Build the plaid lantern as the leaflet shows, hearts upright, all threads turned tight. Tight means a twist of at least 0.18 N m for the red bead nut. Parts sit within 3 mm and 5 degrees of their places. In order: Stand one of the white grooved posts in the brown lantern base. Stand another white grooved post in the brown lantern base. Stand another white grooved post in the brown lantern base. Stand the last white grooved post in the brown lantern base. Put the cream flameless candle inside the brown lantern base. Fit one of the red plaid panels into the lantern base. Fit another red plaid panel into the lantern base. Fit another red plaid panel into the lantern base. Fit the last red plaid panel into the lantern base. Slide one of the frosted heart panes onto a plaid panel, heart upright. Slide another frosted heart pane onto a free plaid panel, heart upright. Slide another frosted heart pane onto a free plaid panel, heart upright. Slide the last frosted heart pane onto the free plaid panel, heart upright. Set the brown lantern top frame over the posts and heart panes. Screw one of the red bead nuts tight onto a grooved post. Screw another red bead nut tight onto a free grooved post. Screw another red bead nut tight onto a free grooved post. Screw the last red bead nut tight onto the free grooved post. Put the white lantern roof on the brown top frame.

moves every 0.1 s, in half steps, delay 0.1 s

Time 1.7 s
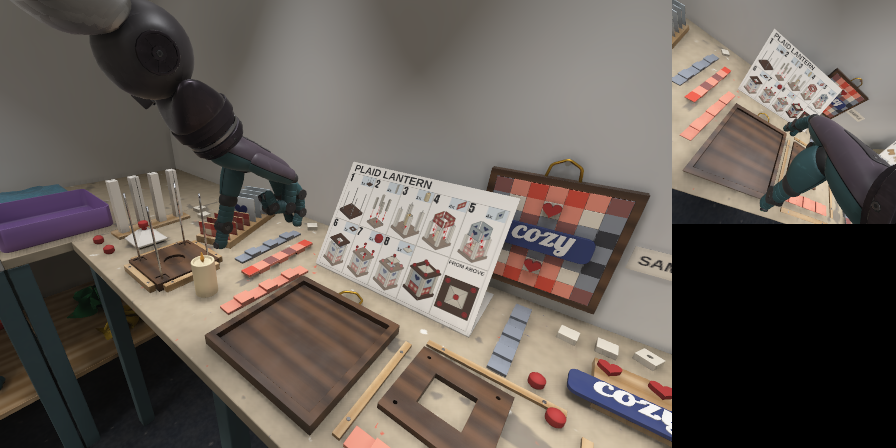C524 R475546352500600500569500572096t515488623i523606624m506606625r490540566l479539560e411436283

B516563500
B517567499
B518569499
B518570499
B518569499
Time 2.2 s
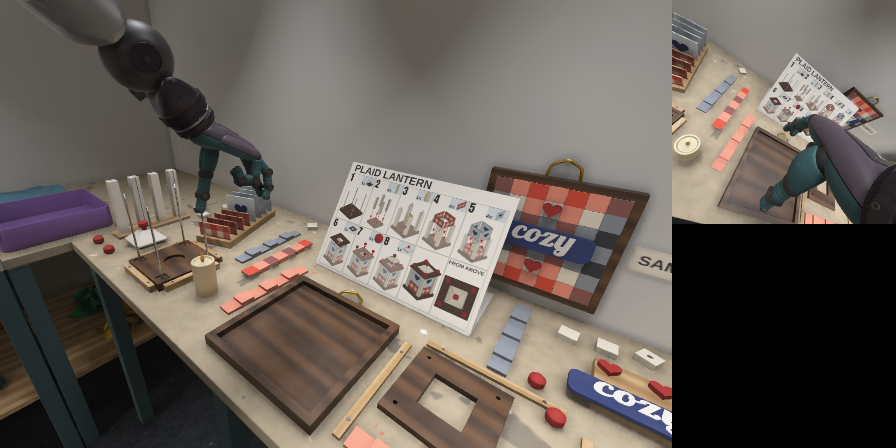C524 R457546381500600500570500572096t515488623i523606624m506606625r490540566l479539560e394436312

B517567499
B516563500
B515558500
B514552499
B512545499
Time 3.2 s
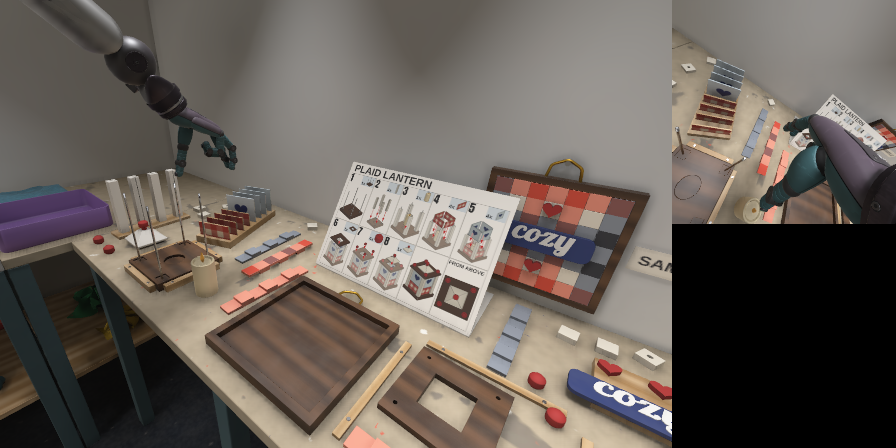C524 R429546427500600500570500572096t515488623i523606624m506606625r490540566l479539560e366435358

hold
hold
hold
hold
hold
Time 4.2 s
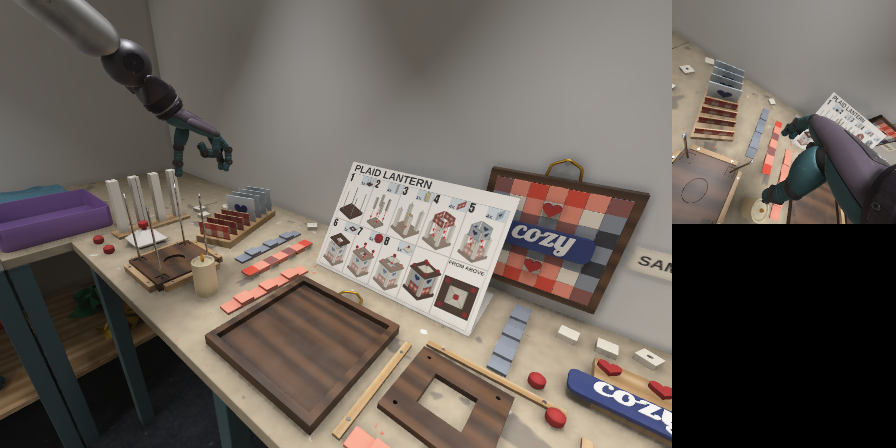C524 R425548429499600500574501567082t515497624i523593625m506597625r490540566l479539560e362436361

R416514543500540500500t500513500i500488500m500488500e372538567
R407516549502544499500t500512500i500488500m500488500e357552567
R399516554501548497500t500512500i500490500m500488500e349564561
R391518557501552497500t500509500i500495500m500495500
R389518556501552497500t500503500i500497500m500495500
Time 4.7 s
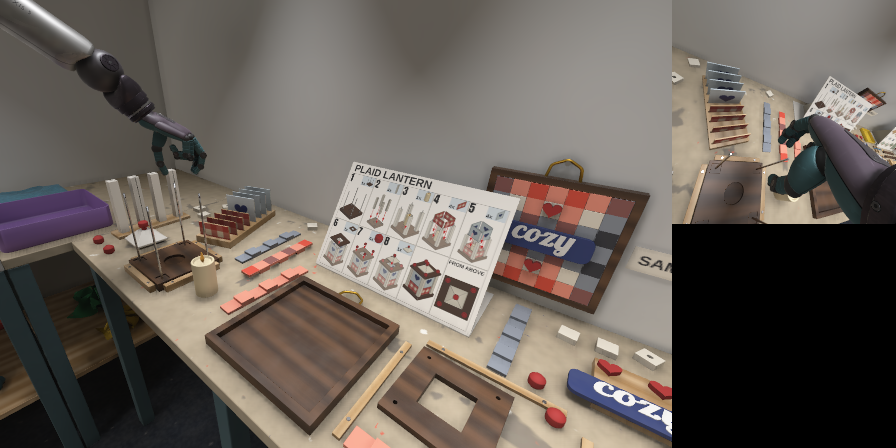C524 R407551439499600500591501542046t515516624i524576625m506578625r490540566l479539560e336444374

R390520555500552500500t500502500m500496500
R390522555500552500500t500506499i500495499m500495499r500500499l500500499
R392522554500552500500t500502500i500499500m500498500r500500499
R390522555500552500500i500501500r499500500
R390522555500550500500r500500501
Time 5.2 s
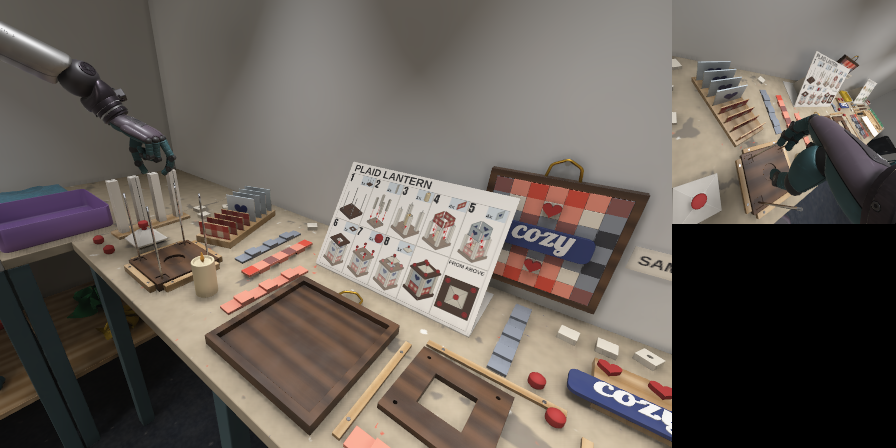C524 R385556451500600500600500507037t515521624i524572625m506574625r490540566l479539559e312460382

R390522555500550500500t500499500l500500501
R392522554501550502500
R392522554501552502500
R392522554501552502500
R395522552498550501500
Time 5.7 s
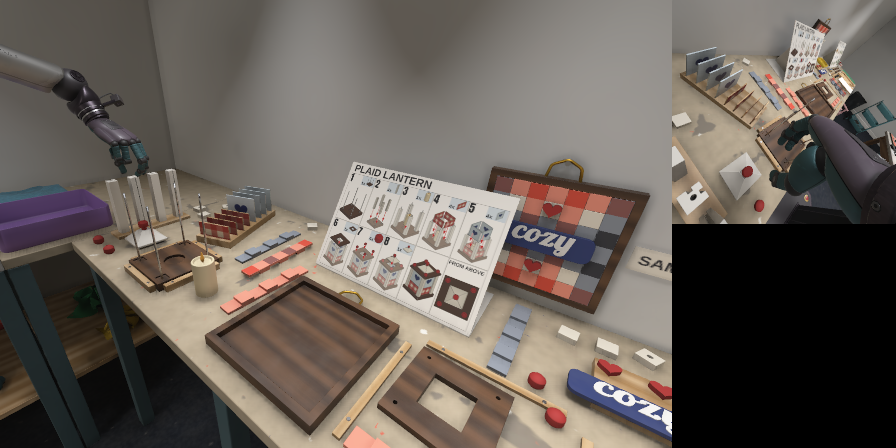C524 R360561463501600500595500467039t515520624i524574625m506574625r490540567l479539560e303479391

R401520550498546501500
R414518544499540503500
R434514534501532502500
R455508522501524502500
R470504512501516502500
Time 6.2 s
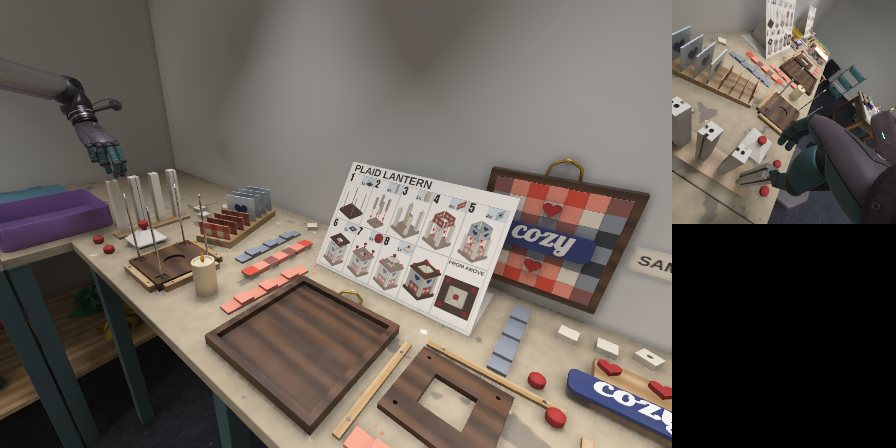C524 R344564472501600500583499444039t515520624i524574625m506574625r490540567l479539560e306490399

R483502506
R491500504501504502500
hold
hold
R501498497
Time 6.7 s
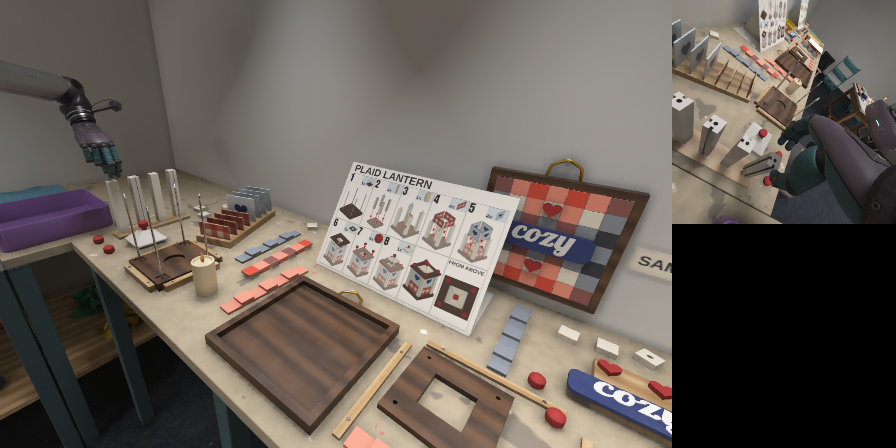C524 R341565473500600500580500440039t515520624i524574625m506574625r490540567l479539560e309494401

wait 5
R501496494
R500496493
hold
hold
hold
R501512497
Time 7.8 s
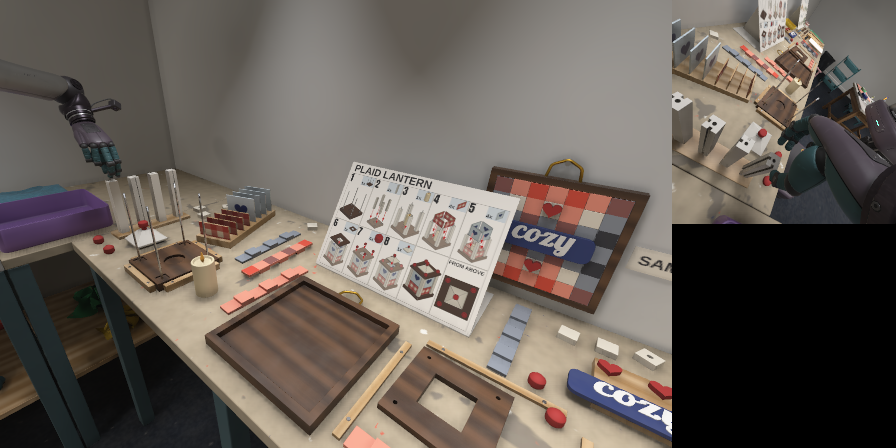C524 R341565473500600500580500440039t515520624i524574625m506574625r490540567l479539560e308493401

R501528494
R501544494500498500500
R500552493
R500556493500496500500
R499558491500496500500
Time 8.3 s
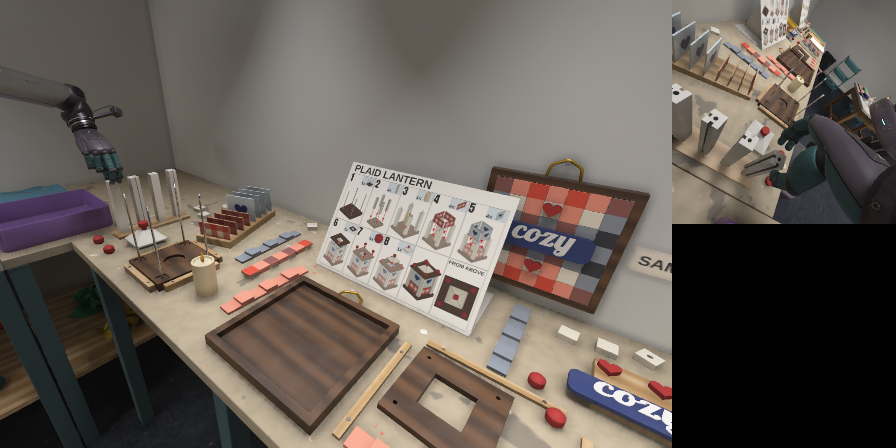C524 R341570473500600500580500440039t515520624i524574625m506574625r490540567l479539560e308496402

R500558493
R498552494
R499542496
R501532497
R501518497
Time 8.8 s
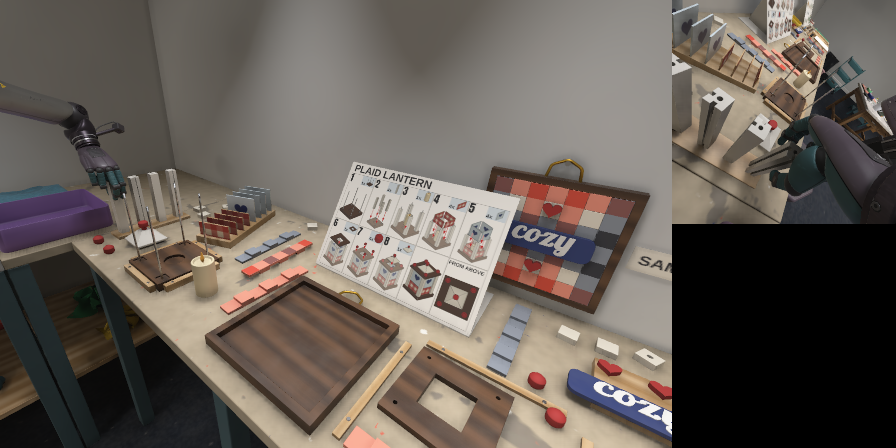C524 R341582472500600500581500442039t515520624i524574625m506574625r490540567l479539560e307501402

hold
hold
hold
Rt500505500i500495500m500495500
hold
Rt500505500m500495500
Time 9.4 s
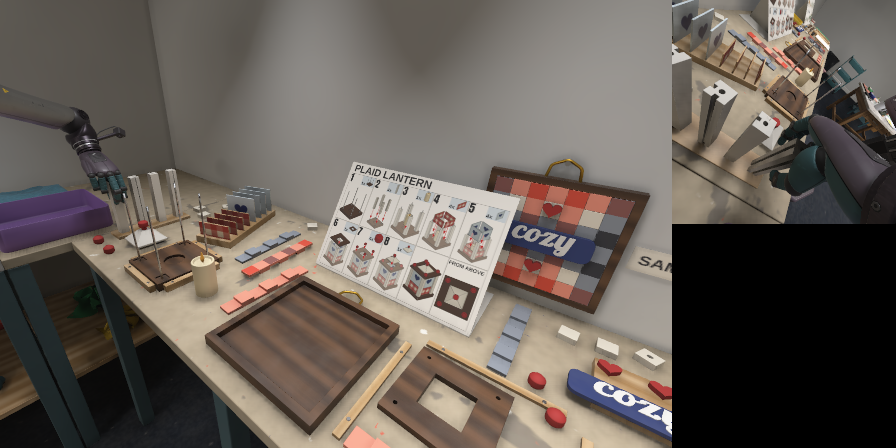C524 R341584472500600500581500442037t515521624i524573625m506573625r490540567l479539560e307502403

Rt500504500i500495500m500495500
Rt500504500m500495500
Rt500504500i500495500m500495500
Rt500504500i500495500m500495500
Rt500499500i500495500m500499500
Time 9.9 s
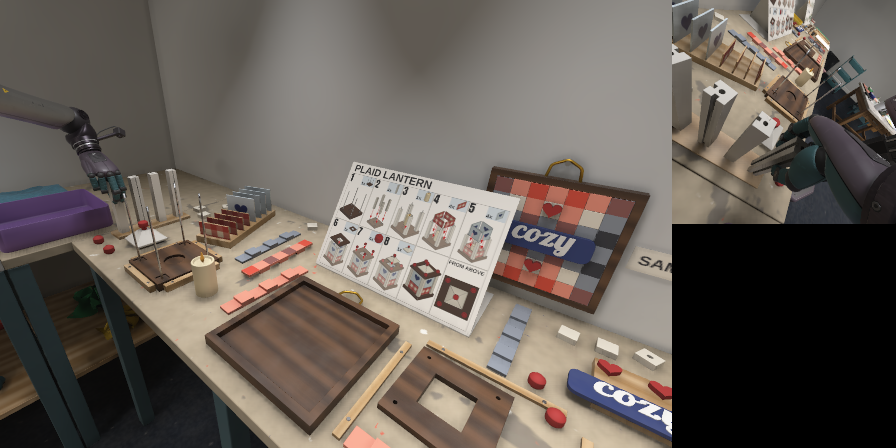C524 R341584472500600500581500442023t515527624i524565625m506565626r490540567l479539560e307502403

Rt500504499i500499500m500498499r500500499
Rt501512497i499497499m500496498r500500497l500500498
Rt502519495i499495498m500492497l501500497
Rt502519494i499493497m500491496r500500497
Rt501519494i499491497m500489496r500500497l501501497
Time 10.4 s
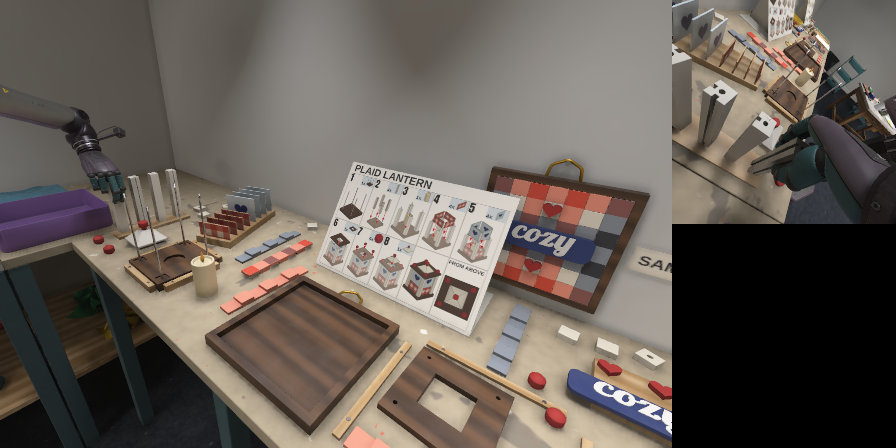C524 R341584472500600500581500442019t516529624i524563625m506563626r490540564l479539558e307502403

R501490497r500500497e496504498
R501480497m499489496r500500497l500500498
R501464497r500500497l500500498
R501452497
R499452496r500501497l500501498
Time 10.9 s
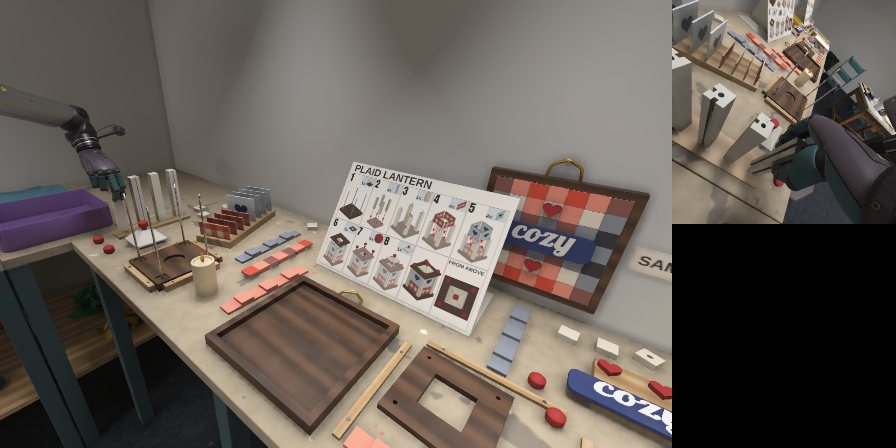C524 R341582472500600500581500442018t516530624i524563625m506563626r490540560l479540555e307502402

R499460496
R499472496
R501482497r499501499l500501498
hold
hold
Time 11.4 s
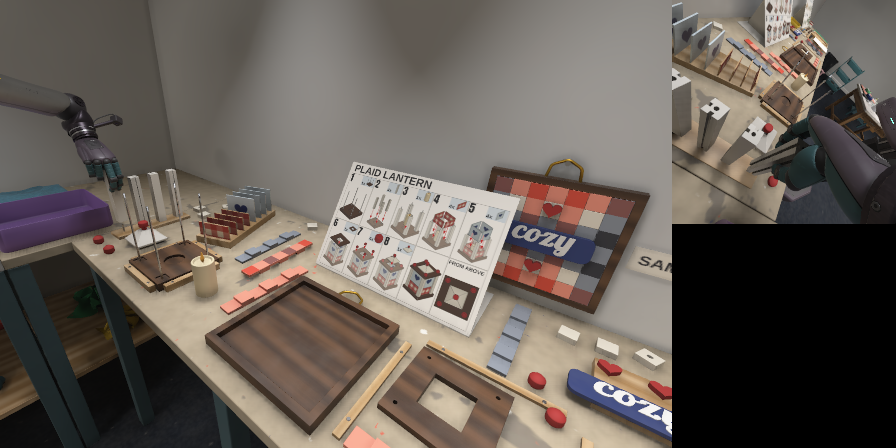C524 R341575472500600500581500442018t516530624i524563625m506563626r490541557l478541552e307498401

R501496497r500501499
hold
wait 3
R511460491500494500500
R525424484500486500500
R552390471500470500500
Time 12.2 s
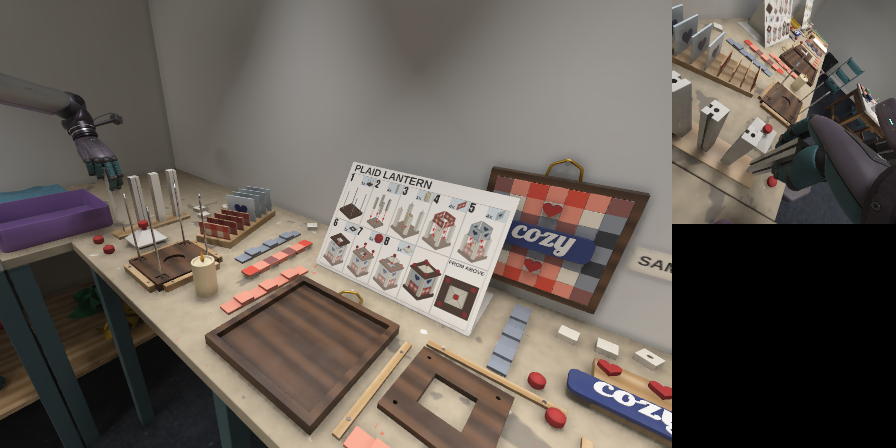C524 R341574472500600500582500442018t516530624i524563625m506563626r490542556l478541551e307497401

R577378457500458500500
R596376447499448498500
R605378441499444498500e496384421
R608380439497442499500e508388421
R610382438499442498500e523388418
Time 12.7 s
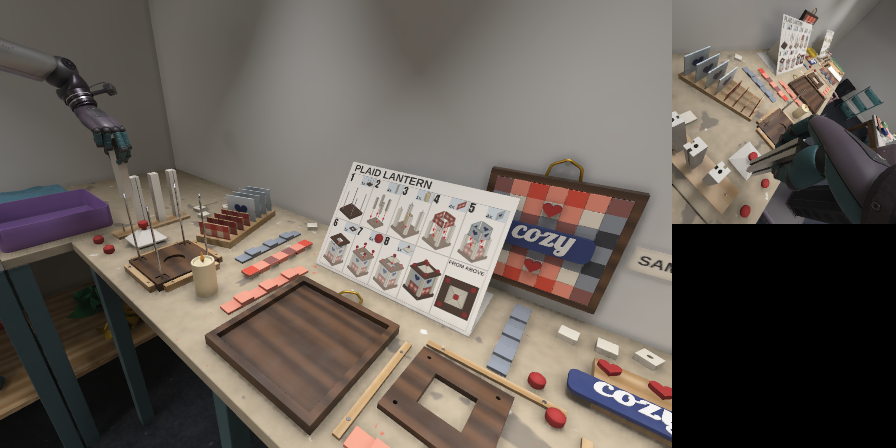C524 R356551465500600500594500467018t516530624i524563625m506563626r490542556l478541551e304475389

R614388437498440497500
R619398434498436497500
R630424429498430497500
R639450424499426498500
R644484420499422498500
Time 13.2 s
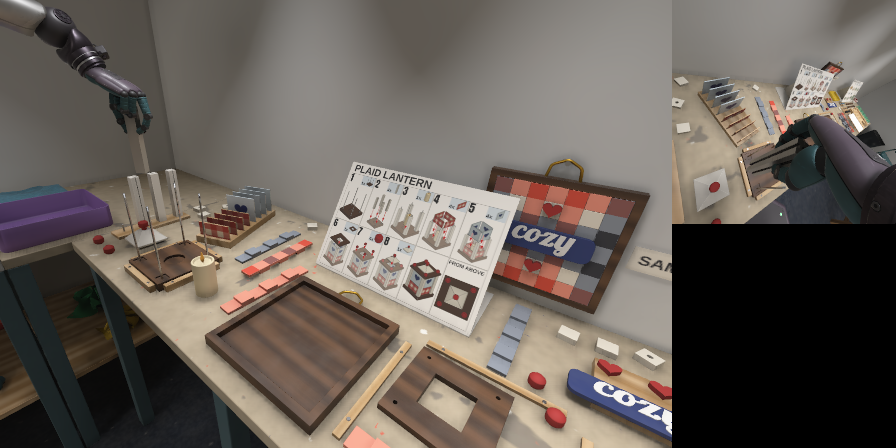C524 R379529452501600498599499510018t516530624i524563625m506563626r490542556l478541551e313452372

R644504420501422497500
R632518428501428497500
R616518436501436497500e616456455
R601518443502446496500e602472467
R584518453502456496500
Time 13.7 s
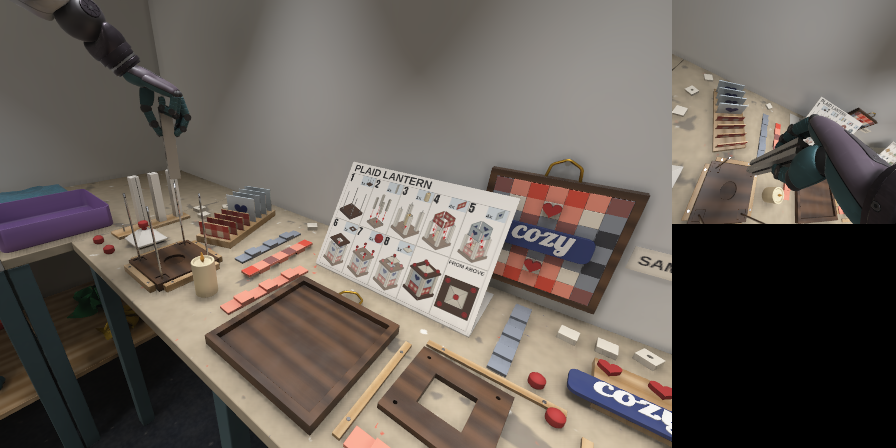C524 R407529438502600498581500558018t516530624i524563625m506563626r490542556l478541551e338436358

R566520462502466496500
R545516473502478499500
R528512484502486499500
R513506491
hold
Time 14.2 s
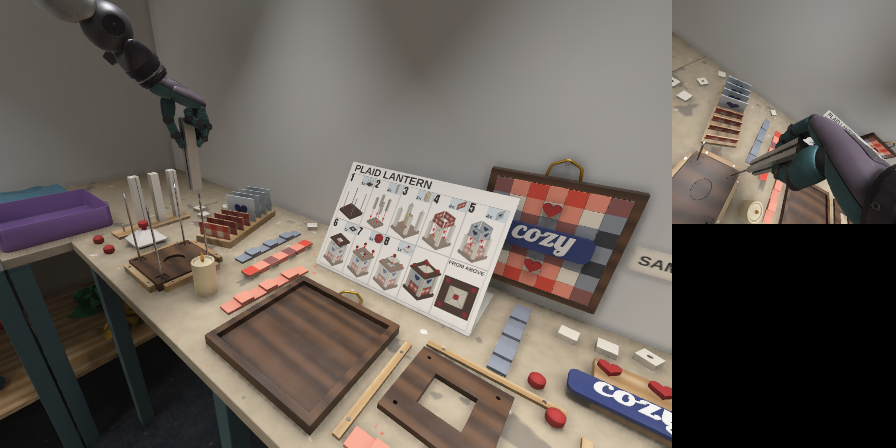C524 R420533431503600499566498575018t516530624i524563625m506563626r490542556l478541551e352433354

R501500494500498500500
hold
hold
hold
hold
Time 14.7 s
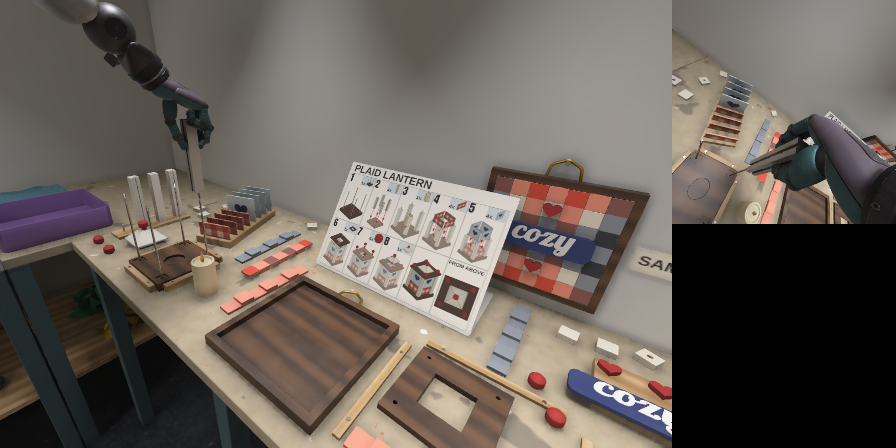C524 R421534431504600500564498576018t516530624i524563625m506563626r490542556l478541551e354433354

R502500499500498500500
R502504499
R502506499500496500500
R500508500
R499506498
R499506498t500518495i498492498m499489495r500501500
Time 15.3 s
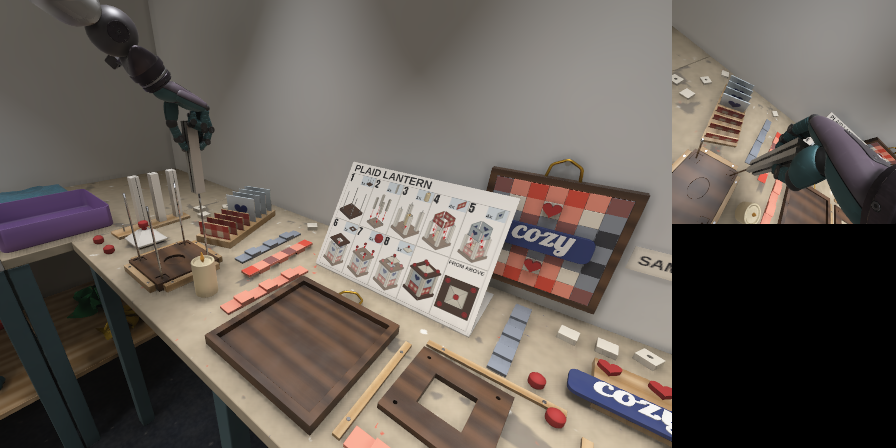C524 R421535431504600499563498578018t516530624i524563625m506563626r490542556l478541551e355433354

R499506496
R499508496
R499508496
R499508496
R499508496
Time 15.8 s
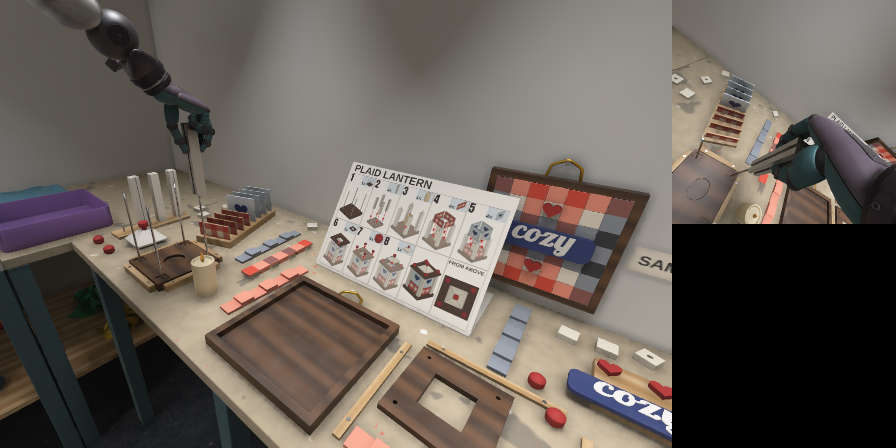C524 R421536432504600500563498578018t515529624i523562625m505562625r490543556l478541551e355433355

R499508496
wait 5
R498500497
R498492497
R498488497
R499488496
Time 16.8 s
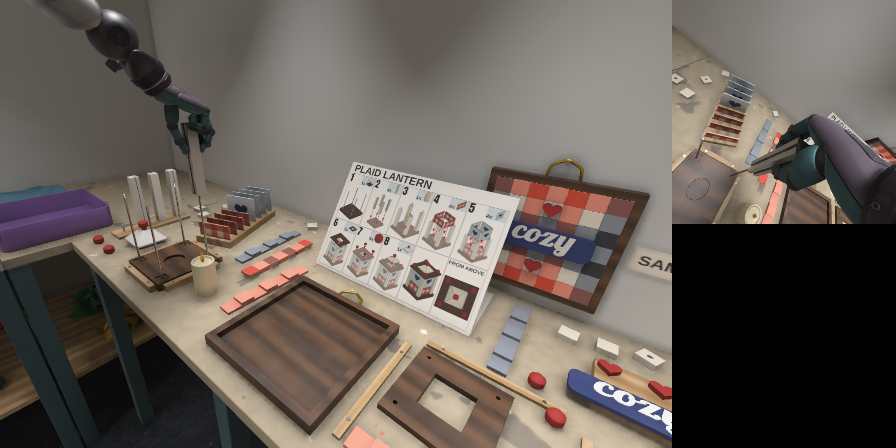C524 R421536432504600500563498578018t515529625i523562625m505562625r490543556l478541551e355433355

R501488497
hold
Rt500519494m500491497
hold
hold
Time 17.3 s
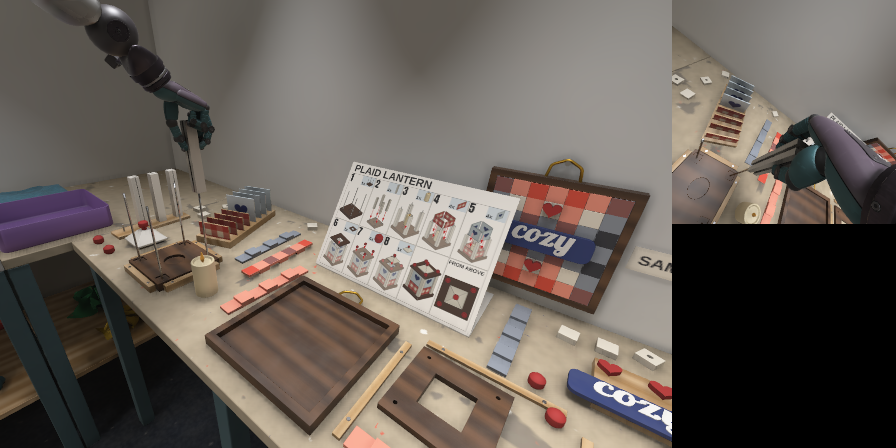C524 R421534432504600499563498578019t515529624i523562625m505562625r490543556l478541551e355433354

hold
hold
R501500497500502500500m500489495
R500500500
R500504500498504501500
R502504499
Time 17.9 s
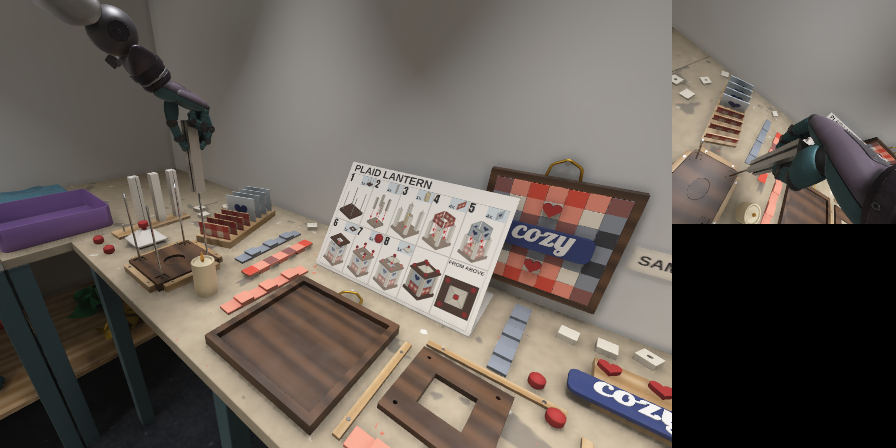C524 R421534432504600499563498577018t514529624i523562625m506563625r490543556l478541551e355433355

R501506497
R501506497
R499506496
R499508496
R501508497
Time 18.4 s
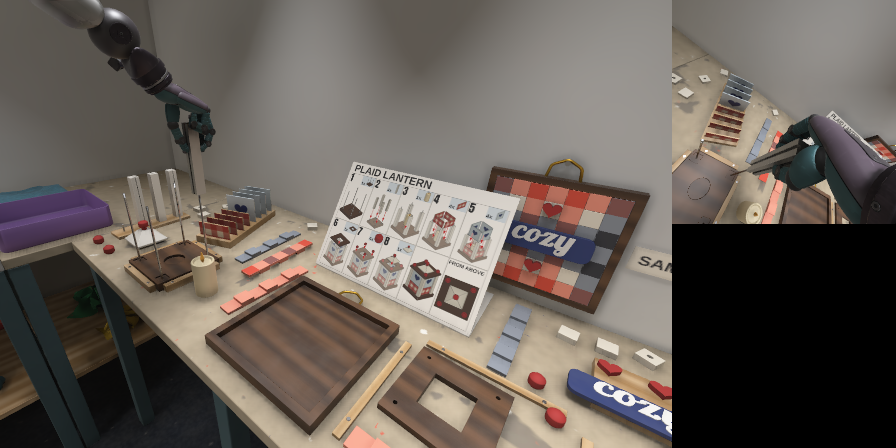C524 R421536432503600498564499576018t514529624i523562625m506563625r490543556l478541551e355434356

R501506497
R501504497
hold
hold
hold
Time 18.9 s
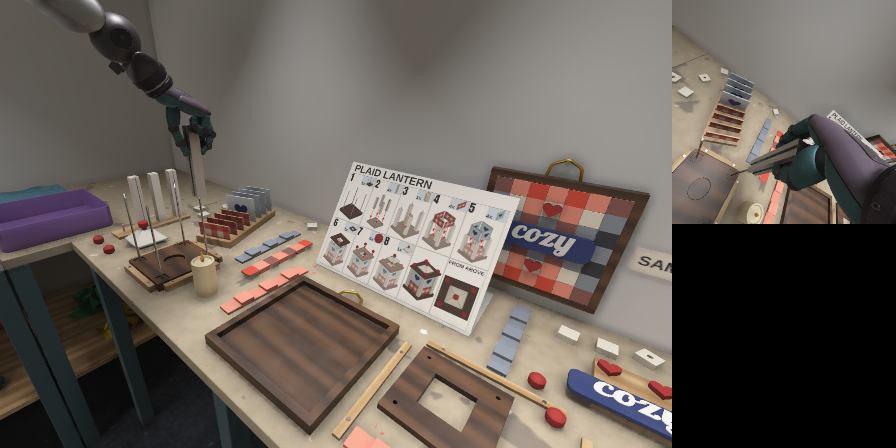C524 R421537432503600499565499576018t514529624i523562625m506563625r490543556l478541551e355434357

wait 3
R499514496
R499530496t502519494i500493498m500490496
R499554496
R499570496502502499500
R498584497
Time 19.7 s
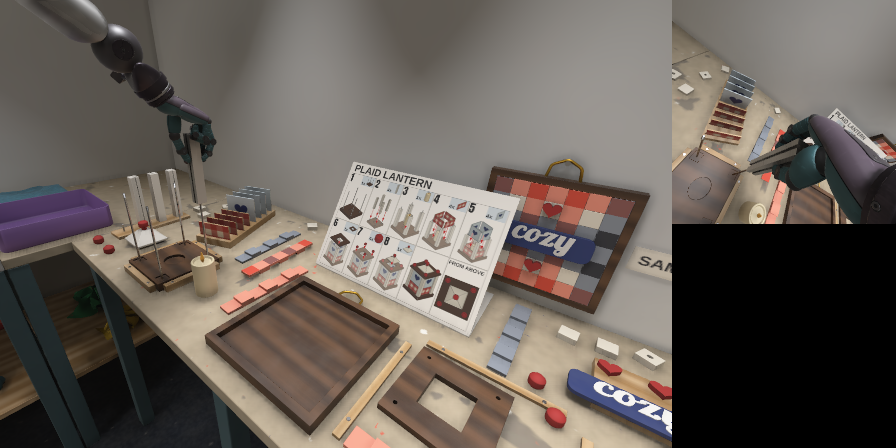C524 R421543432503600498564499576018t514529624i524562625m506563625r490543556l478541551e357435359

R498594497
R499602496
R499608496
R501610497
R499608496501500502500
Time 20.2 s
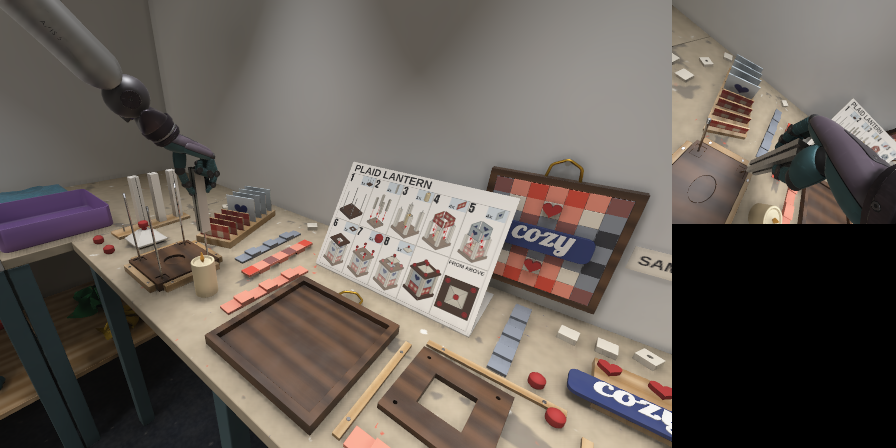C524 R421565432504600499565499576018t514529624i524562625m506563626r490543556l478541551e370442371

R498592497
R501574497
R503550498t503519494
R506532498
R506518498
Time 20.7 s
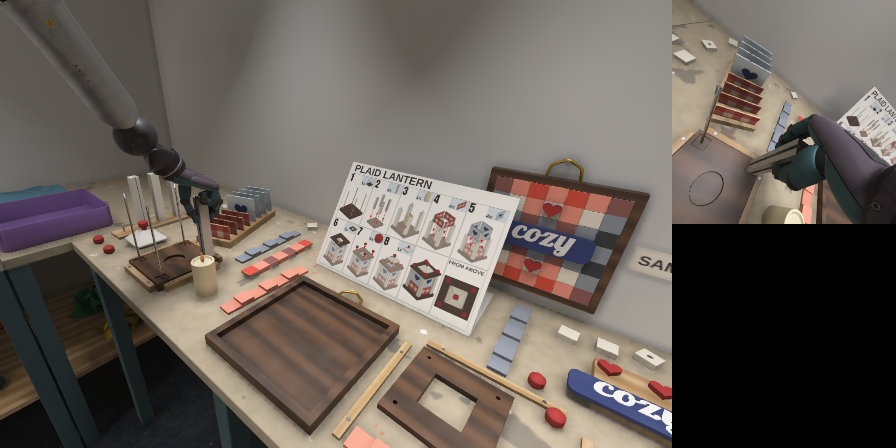C524 R421580432503600499565499576018t515529624i524562625m506563625r490543556l478541551e379449378

R504510499
R502504499
R496502498
hold
R493502497
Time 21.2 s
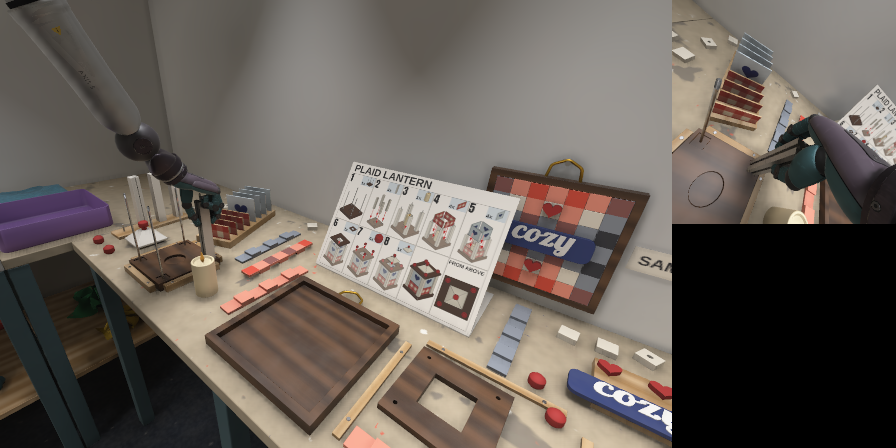C524 R421581432503600499565499576018t516529624i524562625m506563625r490543556l478541551e381451379

hold
R493502497
R493502497
R491502497
R491502497
R490502495
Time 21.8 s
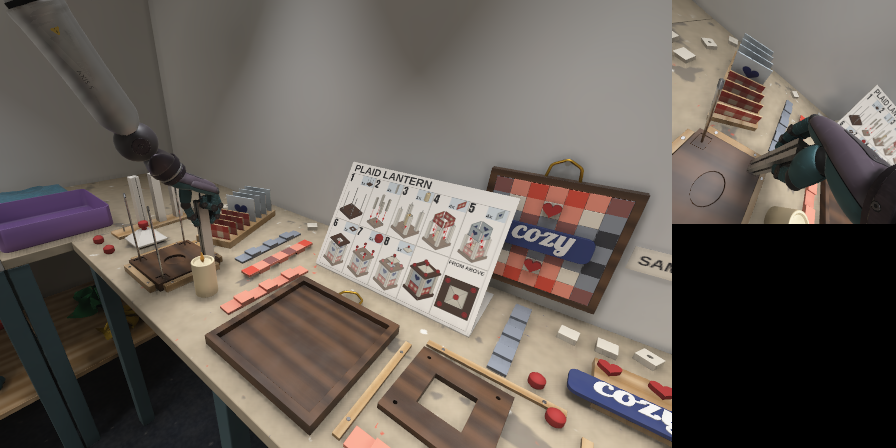C524 R421581432503600499565498576018t516529624i524563625m506563625r490543556l478541551e381451379

hold
R494504494
R498506497
R501508497
R503508498
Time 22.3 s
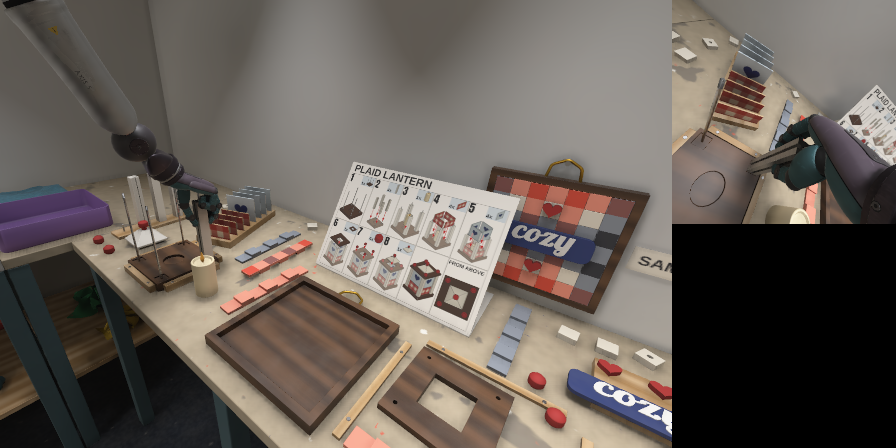C524 R420582432503600499565498576018t515529624i524563625m506563625r490543556l478541551e380450379

R503508498
hold
hold
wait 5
R501496497500496500500
R503488498500492500500
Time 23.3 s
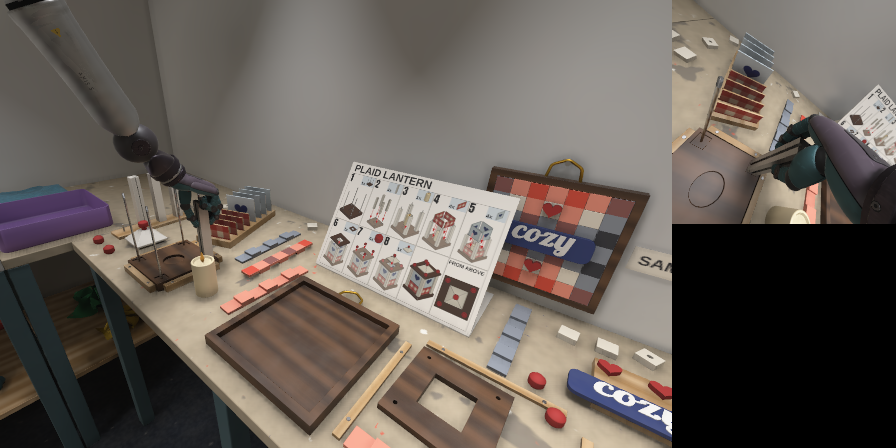C524 R421582432503600499565499576018t516529624i524562625m506562625r490543556l478541551e381451379

R506488498500492500500
R509492499500494500500
R509498499
R504502499
hold
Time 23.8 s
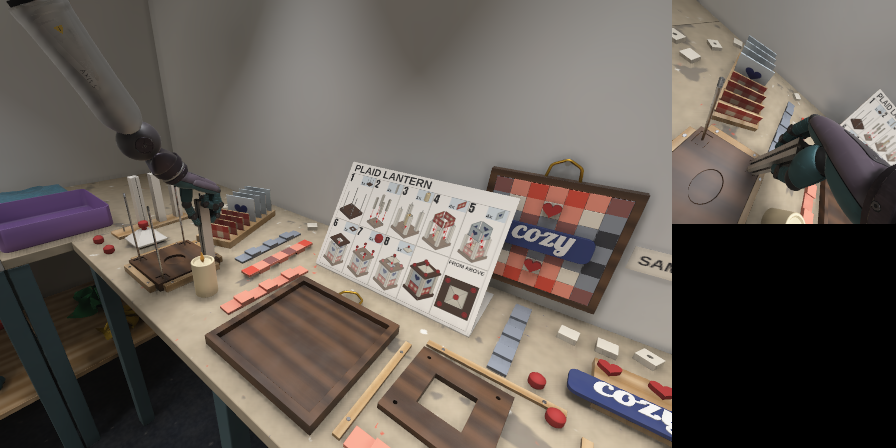C524 R422581432503600499562499579018t516529624i524563625m506563625r490543556l478541551e383450377

R499502498
R496502498t500519494i498492497m499491497
hold
R493500497
R493500497
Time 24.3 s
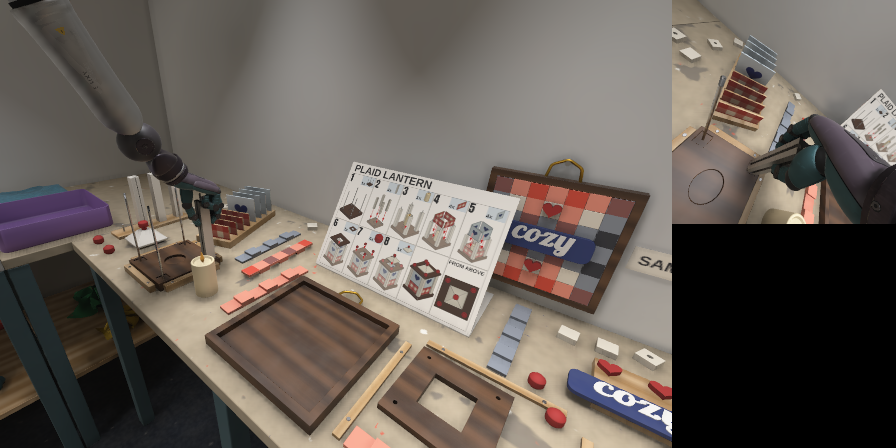C524 R421582432503600499562499579018t516529624i524563625m506563626r490543556l478541551e383451378

R492500495
R493500497
R492500495
R491498497
R492500495
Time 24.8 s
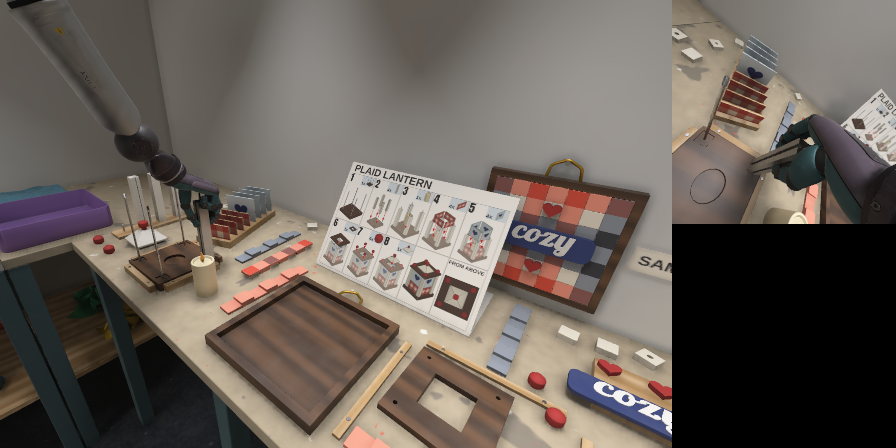C524 R420582432503600499562499579018t515530624i523563625m506563626r490543556l478541551e383451378

R496502498
R502504499
R504504499
R506504498
R506502498
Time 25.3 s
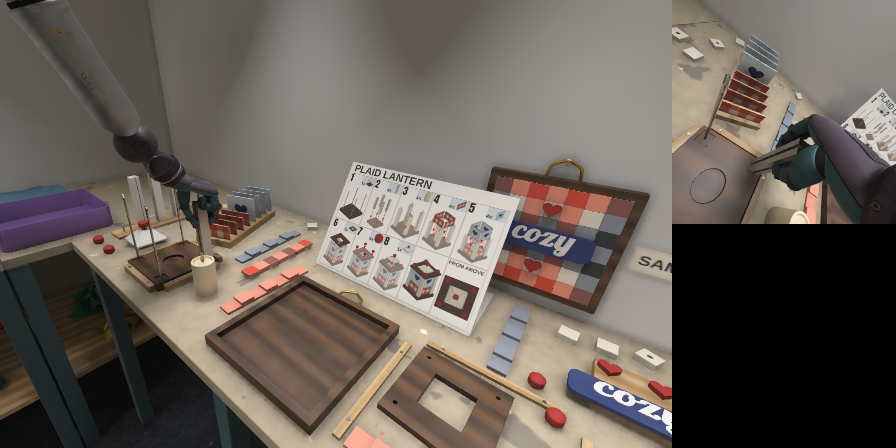C524 R420582432503600499562499579018t515529624i523563625m506563626r490543556l478541551e383451378

R506500498
hold
hold
hold
hold
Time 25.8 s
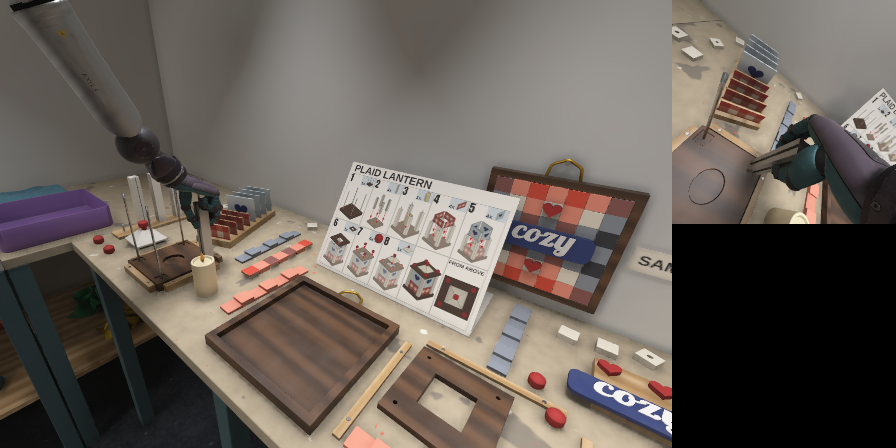C524 R421583432503600499562499579018t515529624i523563625m506562626r490543556l478541551e384451378

hold
hold
hold
Rt500519494m500491496
R502502496
hold
hold
R501502497
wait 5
R502500496t500510497i500497499m500495498
R502498496t500501500i500499500m500499500
Rt500498500i500502500m500502500
R501496497t500496500i500504500m500504500
R501484497t500491500i500511500m500512500r500499502l500499501
R501468497r500500504l501498505
R499446498t500495500m500507500r500499504l500499504
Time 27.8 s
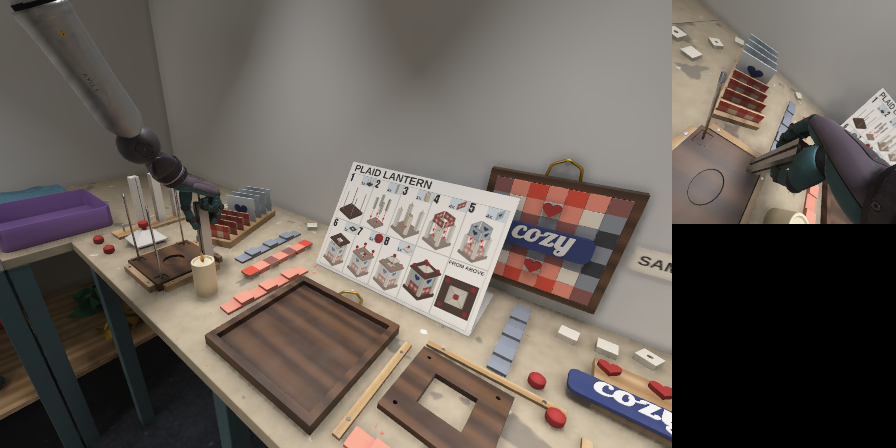C524 R421582432503600499562499579029t515523625i524568625m506568625r490543557l478541551e384451378

R498430497t500499500r500497504l500499503
R499414498t500501500r500497504l500500502
R501408497r500499505
R501416497l501500502
R501432497r500500502
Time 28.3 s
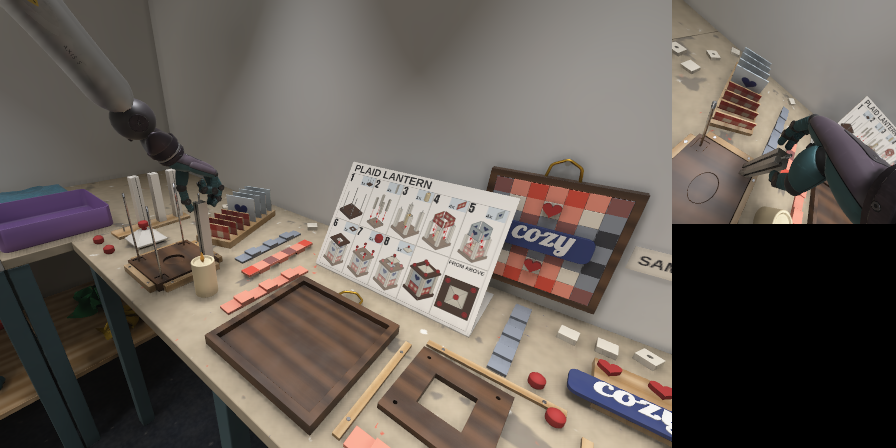C524 R421569432503600499562499579040t515519625i524574625m506575625r490540564l478540556e375443371

R499456496r500500501l500500502
Rl500500502
hold
hold
R499498498
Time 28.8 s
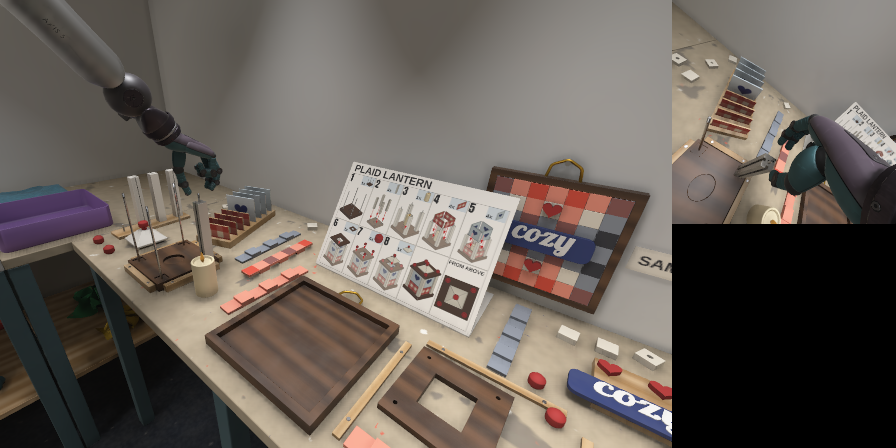C524 R421560432503600499562499579040t515520625i524574625m506575625r490540566l479539559e370439366

hold
hold
R480492528500482500500
R457486559500462500500
R433478594501442502500
R419474610501430502500
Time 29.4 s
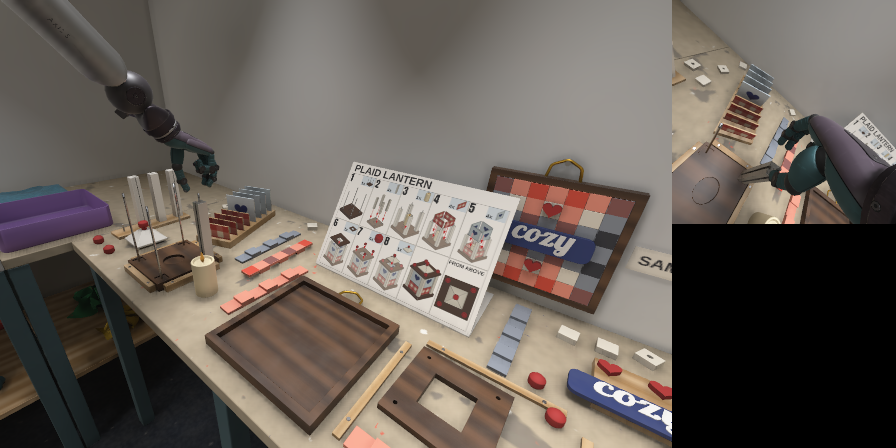C524 R417559438503600499552499585040t515520625i524574625m506575625r490540566l479539559e371440366

R412472622501424502500
R410470626501422502500
R407476628501422502500
R407486628502420503500e572564551
R407500628502420503500e568582571
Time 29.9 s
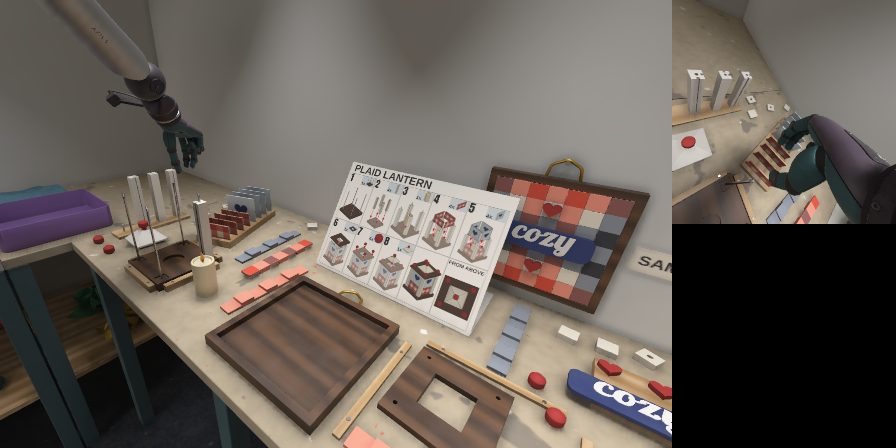C524 R399554462503600500502500600040t515520625i524574625m506575625r490540566l479539559e385445367

R407512628502420503500e561598587
R408524627499422503500e550616601
R409532624499422503500e530632612
R413536619499426503500
R415536615501428502500
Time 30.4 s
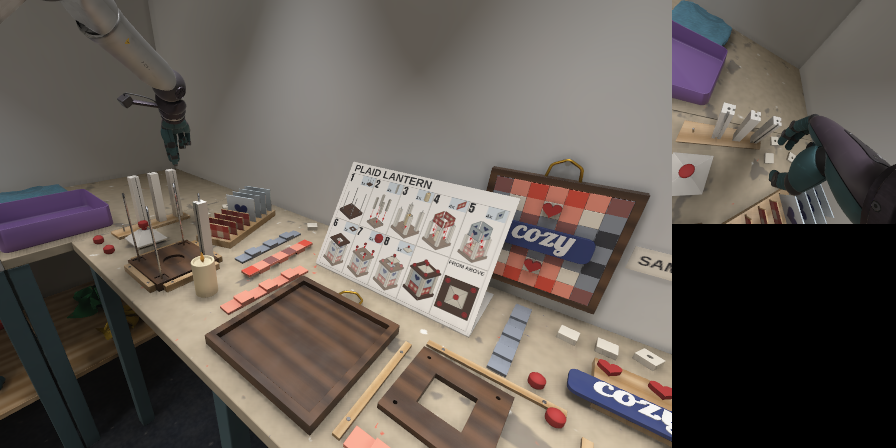C524 R381558489501600500449501586040t515520625i524574625m506575625r490540566l479539559e396464385

R429530596501440502500
R444524572501454502500
R465516545500470500500
R480508525502482499500
R489502512502490499500
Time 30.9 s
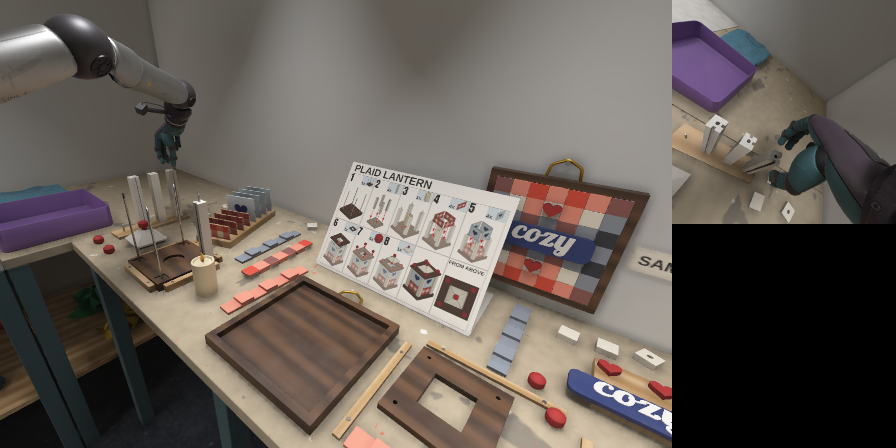C524 R368564506500600499422500563040t515520625i524574625m506575625r490540566l479539559e389490404

R496500505
hold
hold
hold
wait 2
R499510498
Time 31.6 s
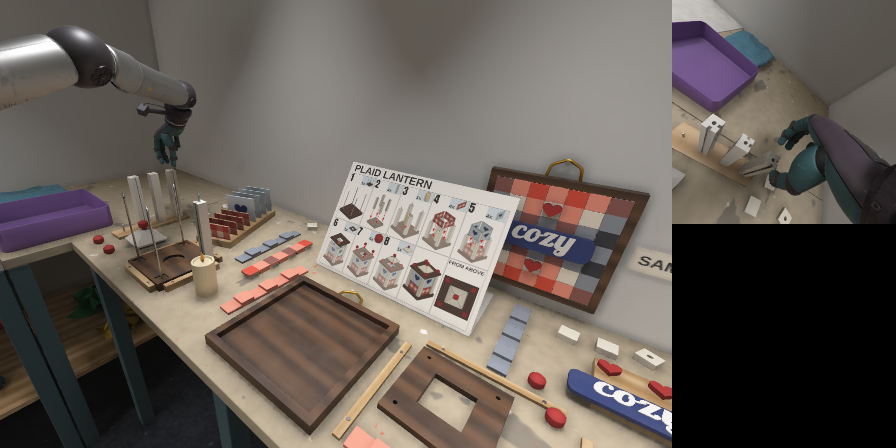C524 R367564507500600500420500560040t515520625i524574625m506575625r490540566l479539559e387494407

R499522498
R499536498
R499542498
R499546498
R498548497
